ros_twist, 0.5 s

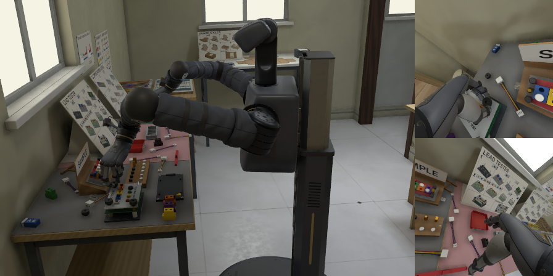R 489 -227 172, 0 0 -100, 97 -26 0, 96, tips 15 -12 123, 21 106 124, 4 106 125, -13 107 122, -28 104 102. L 543 165 71, 1 -1 -100, -37 -93 0, 17, tips 14 -30 124, 24 -62 125, 6 -63 125, -10 -41 57, -22 -41 52. Base. Camera 35 1300 659, 15 -92 -35, -99 -15 -4

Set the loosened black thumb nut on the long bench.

right_twist: {linear: {x: 0.000, y: 0.000, z: 0.000}, angular: {x: 0.00, y: 0.00, z: 0.00}}
right_gripper: {position: 0.096}
right_thumb: {thumb_x: 0.000, thumb_y: 0.000, thumb_z: 0.000}
right_index: {index_x: 0.000, index_y: 0.000, index_z: 0.000}
right_middle: {middle_x: 0.000, middle_y: 0.000, middle_z: 0.000}
right_ring: {ring_x: 0.000, ring_y: 0.000, ring_z: 0.000}
right_little: {little_x: 0.000, little_y: 0.000, little_z: 0.000}
left_twist: {linear: {x: 0.000, y: -0.002, z: 0.001}, angular: {x: 0.01, y: 0.00, z: 2.09}}
left_gripper: {position: 0.002}
left_thumb: {thumb_x: 0.000, thumb_y: 0.000, thumb_z: 0.000}
left_index: {index_x: 0.000, index_y: 0.000, index_z: 0.000}
left_middle: {middle_x: 0.000, middle_y: 0.000, middle_z: 0.000}
left_ring: {ring_x: -0.002, ring_y: -0.002, ring_z: -0.002}
left_little: {little_x: -0.001, little_y: -0.002, little_z: -0.002}
cmd_vel: {linear: {x: 0.000, y: 0.000}, angular: {z: 0.000}}
